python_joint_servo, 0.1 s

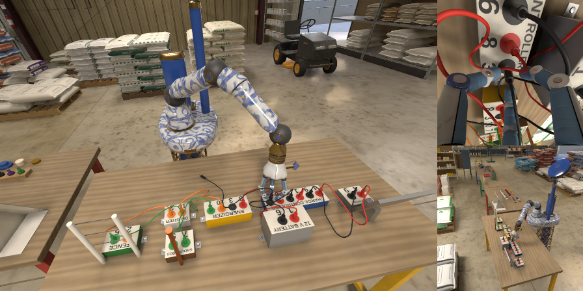R joints -40 56 2 72 -21 48 75, 557 350 84, 24 -11 -97, 90 -34 26, 30, tips 0 -24 147, 20 12 147, -19 11 146. Torso joints 577. Base. Camera 1035 107 714, -80 8 -60, 14 99 -6
arm.servo_j([-0.693, 0.976, 0.031, 1.254, -0.363, 0.831, 1.309])
arm.gripper.move(0.030)
arm.move_thumb(0.000, -0.024, 0.147)
arm.move_index(0.020, 0.012, 0.147)
arm.move_middle(-0.019, 0.011, 0.146)
torso.move(0.577)
base.move(0.000, 0.000, 0.000)

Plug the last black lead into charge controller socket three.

arm.servo_j([-0.556, 1.032, 0.161, 1.099, -0.242, 0.997, 1.131])
arm.gripper.move(0.012)
arm.move_thumb(0.000, -0.015, 0.144)
arm.move_index(0.010, 0.005, 0.142)
arm.move_middle(-0.010, 0.006, 0.142)
